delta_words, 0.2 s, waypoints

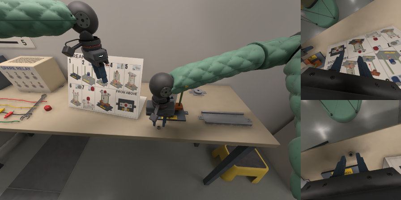R 41 416 324, 1 100 0, -99 0 11, 31. L -212 240 433, 0 100 0, -72 0 69, 42. Camera 453, 0 64 76, 100 0 0

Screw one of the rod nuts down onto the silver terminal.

R down 3 L right 0 tipaway 0
